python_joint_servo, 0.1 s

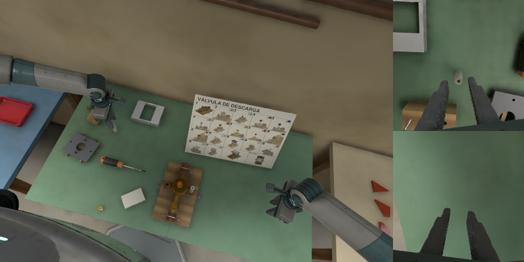R joints 85 72 -121 118 69 -60 -30, 427 -434 148, 0 -1 -100, 99 -12 0, 31. L joints 70 51 -106 102 69 -63 -13, 526 319 88, -1 0 -100, -95 -31 0, 36. Torso joints 926. Base. Camera 165 -131 1037, 45 8 -89, 36 -93 10
right.servo_j([1.478, 1.258, -2.119, 2.065, 1.200, -1.039, -0.527])
right.gripper.move(0.031)
left.servo_j([1.221, 0.890, -1.848, 1.786, 1.203, -1.102, -0.234])
left.gripper.move(0.036)
torso.move(0.926)
base.move(0.000, 0.000, 0.000)

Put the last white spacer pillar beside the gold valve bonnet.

left.servo_j([1.215, 0.886, -1.850, 1.779, 1.197, -1.097, -0.232])
